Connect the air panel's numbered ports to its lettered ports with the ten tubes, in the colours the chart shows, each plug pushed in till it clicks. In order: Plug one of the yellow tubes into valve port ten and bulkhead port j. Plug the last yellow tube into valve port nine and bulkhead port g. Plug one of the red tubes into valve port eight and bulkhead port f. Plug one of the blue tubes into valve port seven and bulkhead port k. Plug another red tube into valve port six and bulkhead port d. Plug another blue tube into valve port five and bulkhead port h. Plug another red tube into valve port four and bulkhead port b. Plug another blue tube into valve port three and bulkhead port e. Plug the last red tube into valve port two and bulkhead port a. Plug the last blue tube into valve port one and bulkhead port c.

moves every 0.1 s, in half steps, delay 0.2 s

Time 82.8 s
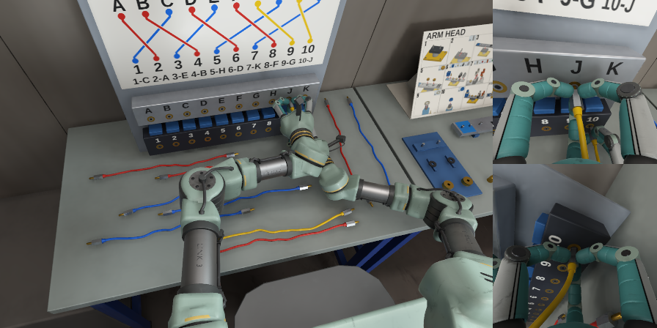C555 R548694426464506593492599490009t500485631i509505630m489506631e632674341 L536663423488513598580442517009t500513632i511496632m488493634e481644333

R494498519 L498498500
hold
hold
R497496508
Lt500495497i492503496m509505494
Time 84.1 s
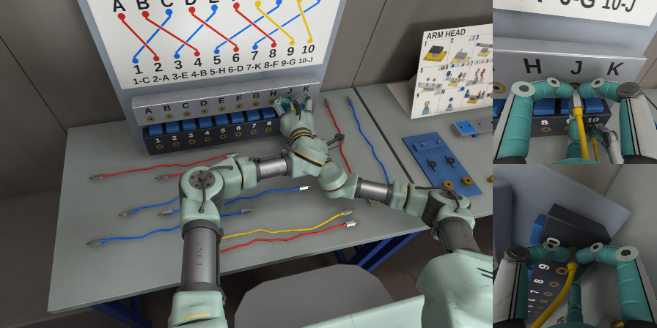C555 R548695427464506593492599490009t500485632i509505631m490506631e631674341 L536664424489514598580442517009t500513632i511496632m489494634e481644333

Rt500511492
Ri489494491m512491490 L496496500m511506493
L494496503
Ri490494492 L495494507
Rt500510492m511492490 L493494507
Rt500510493m511492491 L494494505
Ri491495493
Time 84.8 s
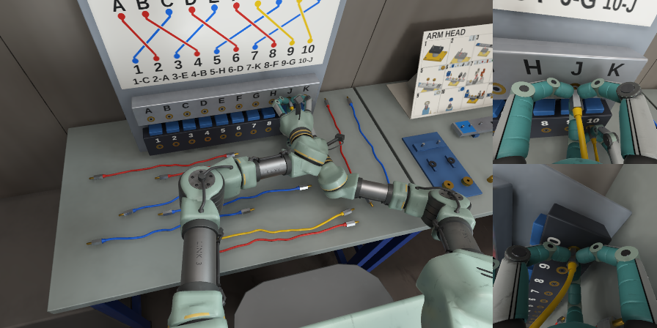C555 R548695427464506593492599490009t500485632i509505631m489506632e631674341 L536663425489514598580442517008t500512632i510495632m489494634e481644333

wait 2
R497496494t500509493 Lt500495497i492503495m509505493
R498496496m510492491 Lt500501499i499500498m503502496
R498496498 Lt500507500i505496500m496497498
L496496498t500508501i508494501m494496499
R498496498 L499496490504500502500t500508501i508494501m494495500
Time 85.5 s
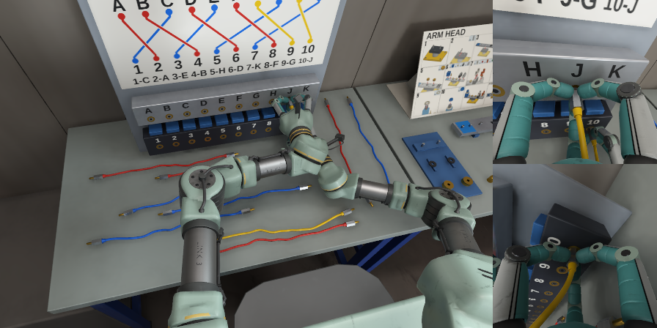C555 R548695427464506593492599490009t500485632i509505631m489506632e631674341 L536663425489514598580442517009t500513632i510495632m488494633e481644333

Rt500510493m511492490 L504498480508502501500t500504501m495497501
L505502473512502501500t500501500i503498501m498499501
Rt500510492i490494493m512491490 L507502473512504501500
L504500480
Li499500500
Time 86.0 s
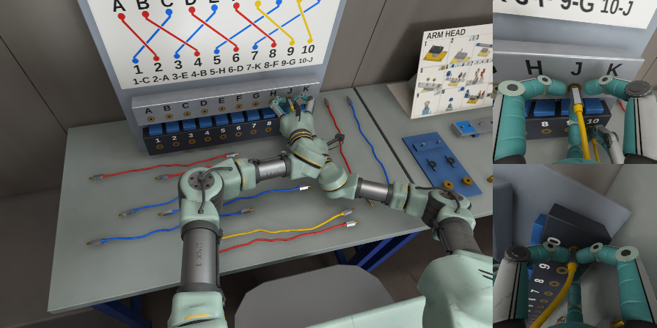C555 R548695427464506593492599490009t500485632i509505631m489506632e631674341 L536663423489510599580442514027t500522633i519489632m481489632e481645332

hold
hold
Lt500496500i497502500m504502500
Lt500492500i493505500m507504500
Lt500496498i495503497m505503497
Lt500499500i498502500m503502500
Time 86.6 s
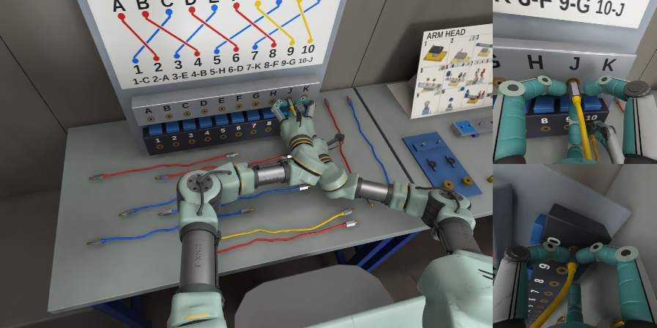C555 R548695427464506593492599490009t500485631i509505631m489506632e631674341 L537663421490506599581442511025t500521633i518489633m482489633e480647332

Lt500497500i496502500m504503500
Lt500497501i497502501m503502501
Lt500496500m502501500
Lt500498498i496502497m505503496
Lt500494495i490505492m511506491
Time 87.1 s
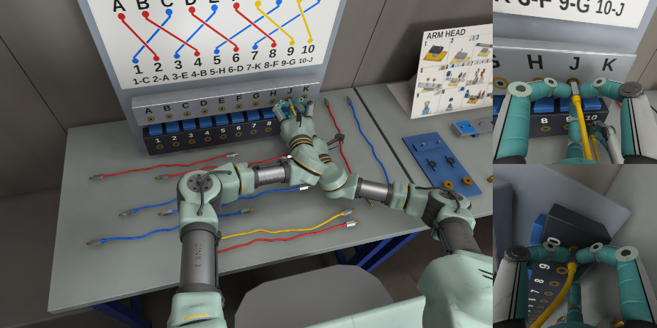C555 R548695427464506593492599490009t500485631i509505631m489506632e631674341 L537663421490506599581442511011t500514633i512493633m488493633e480647332

Lt500493494i490506491m512507490
Lt500494495i490505492m510506492
L498498500t500494496m510506493
L499498506t500493495i488506491m511507491
L497498510t500491494i487507490m513507490
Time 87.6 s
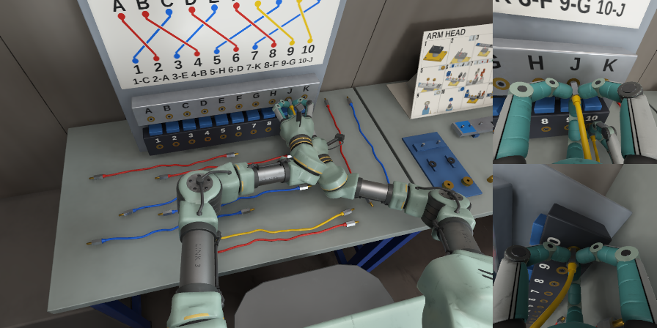C555 R548695427464506593492599490009t500485631i509505631m489506632e631674341 L536663421490506599581442512009t500513631i511494632m489494632e480647332

L496498516i486508490m514508490
L494498521t500490494i486508489m515508489
L492498521
L494498517i485509489
Lt500490493m516509488
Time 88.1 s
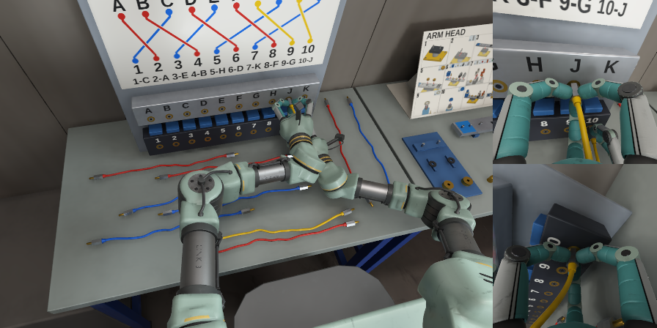C555 R548695427464506593492599490009t500485631i509505631m489506632e631674341 L536663423490506599581442512009t500513631i511494631m489494631e481646332

Lt500489493i484509488m516509487
Lm517509487
hold
L495498509i483510488
L496496498
L499494486
L498494484
hold
Rt500511492m513491489 Li484509487m516509487
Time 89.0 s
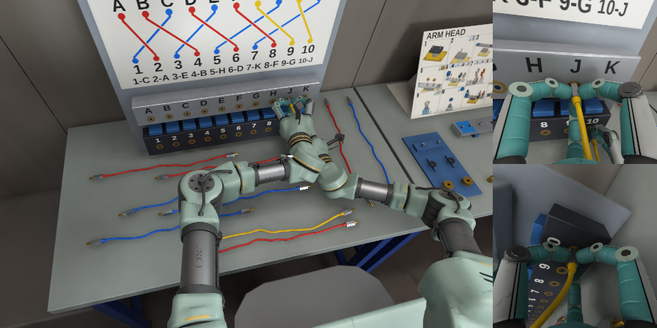C555 R548695427464506593492599490009t500485631i509505631m489506632e631674341 L536663423490506599581442512009t500513631i511494631m489494631e480646332

Lt500490493i485508487m515508488
L501494490t500491494i486508488m514508489
Rt500509494i492495495m510493492 Lt500493495i490506491m511506492
R498494500t500503498i497498498m504497497 Lt500498499i496502498m504502498
Rt500499500i501500500m499500500 L499494492t500501500i501500500m499500500
R496494502t500498500i502501500m498501500 L499494494t500502500i502499500m498499500
Rt500496500i503502500m497501500 L498494498t500503499i503498500m498499499
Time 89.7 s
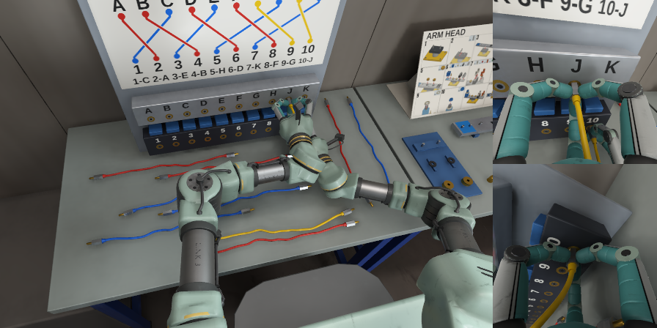C555 R548695427464507593492599490010t500485631i510505631m489506632e631674341 L536663422490507599581442512010t500514632i511494632m489494633e480647332

R498496502t500495500i504502500m497502500 L498496498t500504499i504498500m497498499
R500498498t500488501i513508501m488507500 L500496496t500512500i511494500m489494499
R505498487t500490502i514508501 L500496484t500512502i512493500m486491499
R511498473i510506501 L501492470t500510502m490494500
R528496457m495503501 L497482448t500504501m496497501
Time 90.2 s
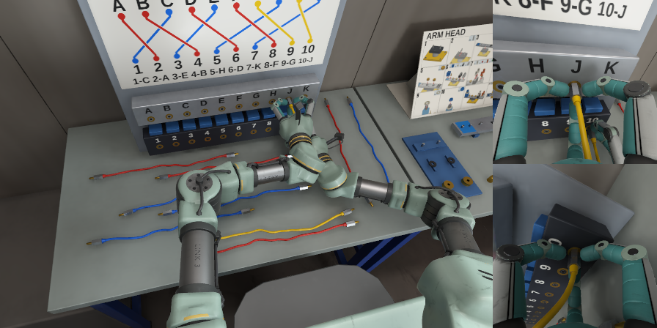C555 R548694427464506593492599490028t500476632i518510632m482510632e630674342 L536663422490506599581442511026t500522632i517490632m481490632e480646332

R547494441498500500500t500499500e556490475 L491468429500500500500
R572488429492500499500 L481446411494502499500
R589478423484500496500 L475428402488508497500
R598466416473500493500 L472410394478514496500e429454491
R598456412465500489500 L471404390469518495500
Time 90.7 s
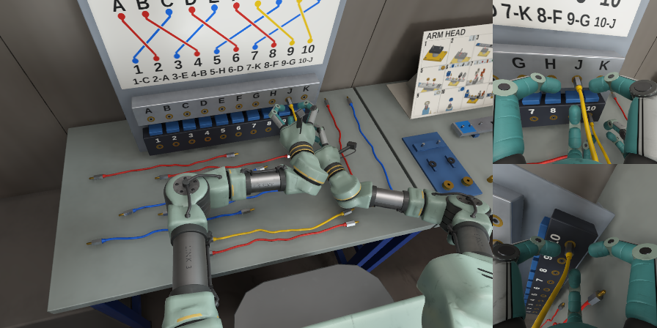C555 R558694417464509593493599487042t500471633i525514632m475514633e640673337 L535657409492509599580442512042t500529633i525486632m475485633e474648331

R584450410457500488500 L474408392463520493500
R570450411454502484500 L474420396461522490500
R550454415452502482500 L475436404461520488500
R537460422452504480500 L473450410462516486500
R521464430452502479500 L472466418464512483500
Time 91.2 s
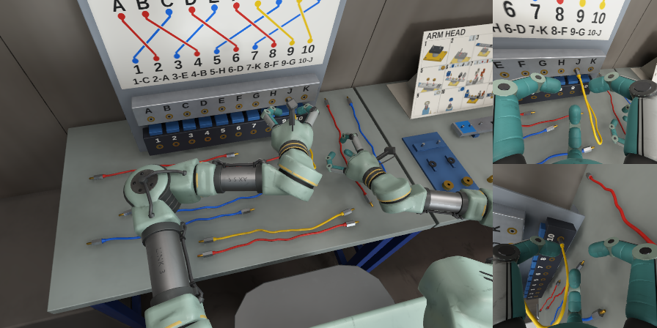C555 R577685398467538586501592460042t500471633i525514632m475514633e662654328 L530639386507532594579440514042t500529633i525486632m475485633e459636328

R512468435452502477500 L470478422466510481500
R506470437452502477500 L467486425466508479500
R502472434451504475500 L460492419464506477500
R497480426449504471500e459438552 L443506407451502471500
R492492414445504467500 L424522397438498464500
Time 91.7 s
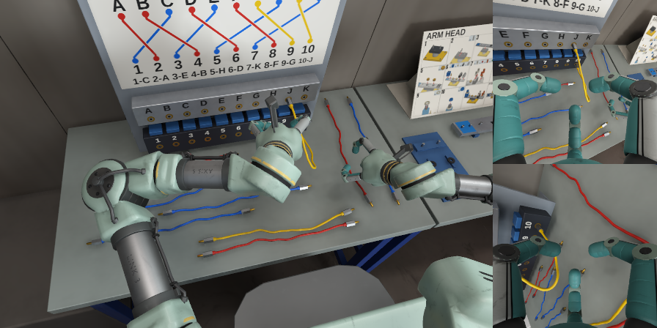C555 R582679382477571567513570430042t500471633i525514632m475514633e665640329 L524634368521554582572435524042t500529633i525486632m475485633e446623322

R483522407438504464500 L402546403430488461500
R475550406432506462500 L388568418426478461500
R472570420432506464500 L377586437424466465500
R474572440439506470500 L375594450423458467500e413560394
R480558462456504478500 L379594455425454471500e430558398
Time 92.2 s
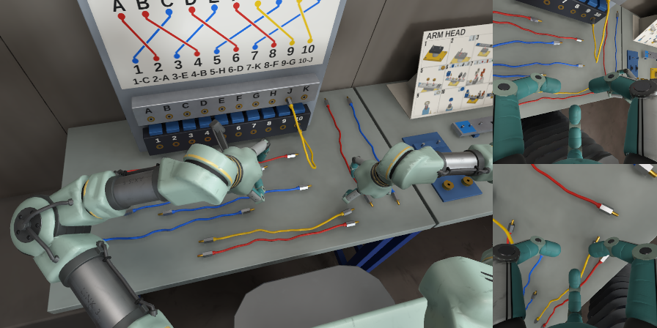C555 R581684362500596530523529407042t500471633i525514632m475514633e653628341 L506644347535578552550437560042t500529633i525486632m475485633e424623305

R488538477473502487500 L389588456431454474500
R495514488487500493500 L410568464446460479500
L435550472462470486500
L464528483479484492500
hold
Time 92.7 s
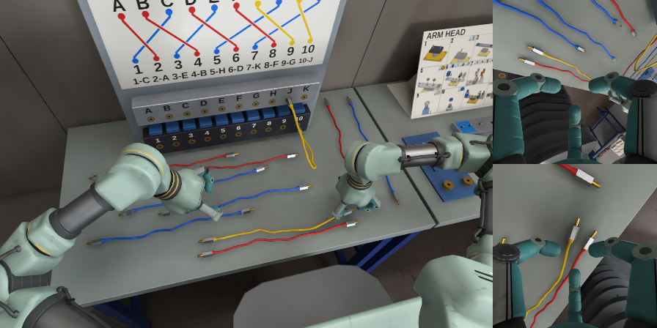C555 R578695355514599503523500403042t500471633i525514632m475514633e640629350 L481663337541588521513471595042t500529633i525486632m475485633e409634282

hold
hold
hold
R500498496
hold
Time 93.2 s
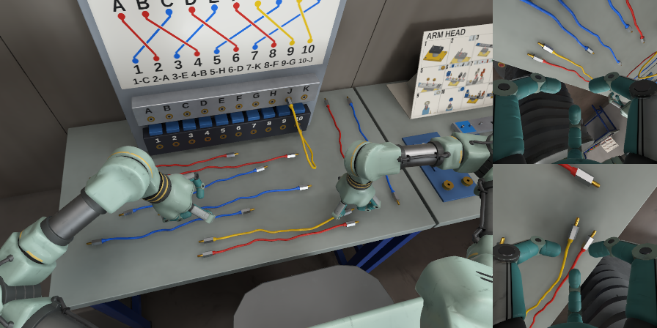C555 R578695355514599503523500403042t500471633i525514632m475514633e639629350 L478666336543589518508477597042t500529633i525486632m475485633e407635277

L504496500
hold
L504498500
hold
hold
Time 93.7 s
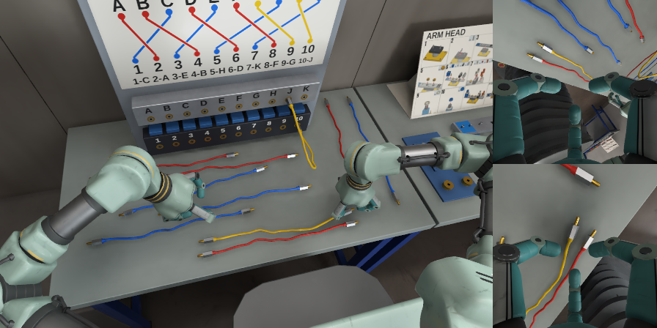C555 R577695354514599503523500403042t500471633i525514632m475514633e639629350 L479666336543589518508477597042t500529633i525486632m475485633e407635278

hold
R504512500500494500500t500506500i497498501m504498500
R508528501500486500500i496498501m505498500
R512548503500476500500t500506500m505498500
R515560505500472500500t500500499i498499499m502499499
R515560505500476500500t500502498i496498497m504497497
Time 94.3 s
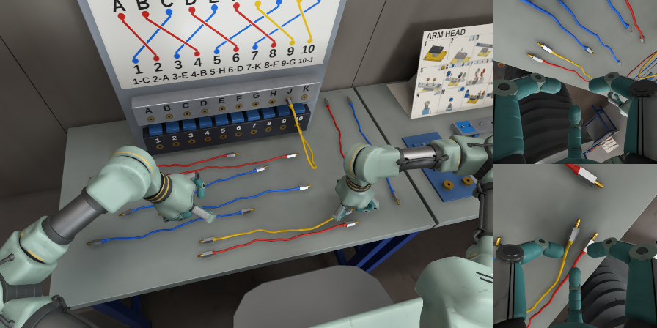C555 R578698355514599504528500404034t500476633i522513633m478513633e640631350 L479666336543589518508477597042t500529633i525486632m475485633e407635278

R512552503500484500500t500498499i498499499m501499499
R508536501t500501500i496498499m504498499
R504522498t500503499i495497498m505497498
R502510498t500500501i500500501m500500501
Rt500500501m498501502
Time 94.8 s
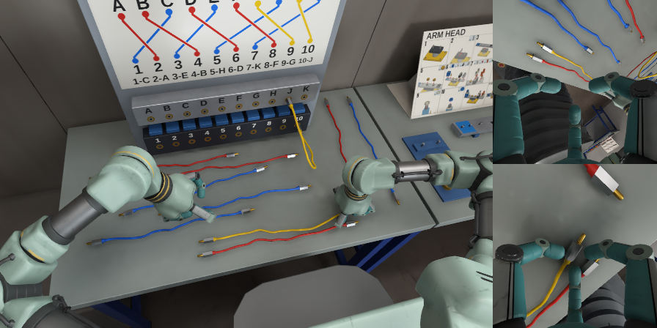C555 R581710356513599505541499409028t500477632i518511631m482511631e642641347 L479666336542589518508477597042t500529633i525486632m475485633e407635278

Ri503502502m496502502
Rm496502502
hold
Rm497502502
Rt500506500i496498500m503498501
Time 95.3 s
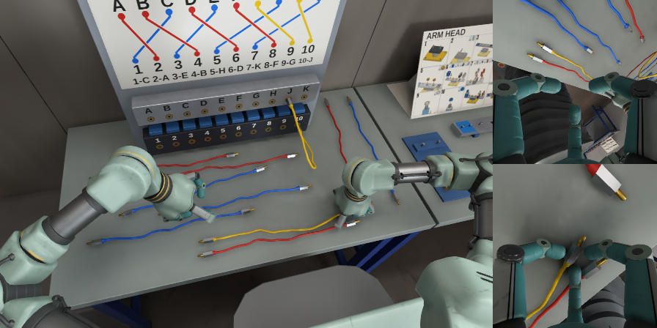C555 R581711356513599505541500409028t500477633i519511632m482511632e643642347 L479666336542589518508477597042t500529633i525486632m475485633e407635278

hold
Rm504497500
Rt500504500i496497500m505497500
Rt500499500i501500500
Ri501500500m505497500
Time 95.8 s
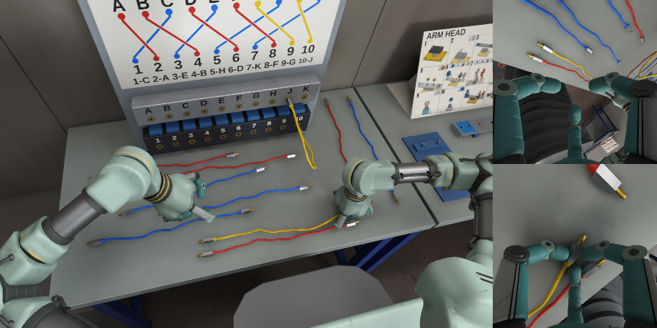C555 R580710356513599505541499409021t500483633i516510632m484509633e643642347 L479666336543589518508477597042t500529633i525486632m475485633e407635278

Rm505497500
Rm505497499
Rm501499499
Rt500503498i497498498m503498497
Rt500505498i495497497m504498496
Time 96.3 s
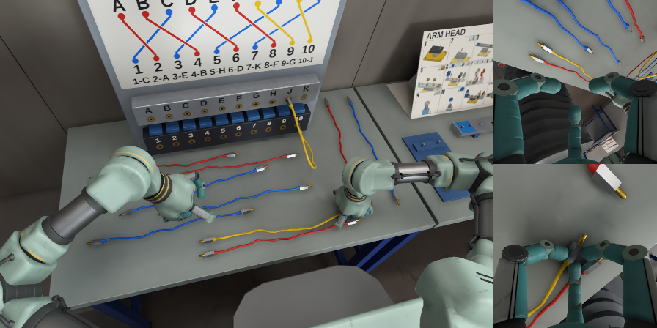C555 R580710356513599505541499409018t500481633i516510633m489506633e642642347 L479666336543589518508477597042t500529633i525486632m475485633e407635278

hold
R502498498t500504498i496497498m504497497
R500490498t500504498i496496498m505496497
R500478498t500505497i496496498m506496496
R496458496504500502500t500506497i496496498m507495496
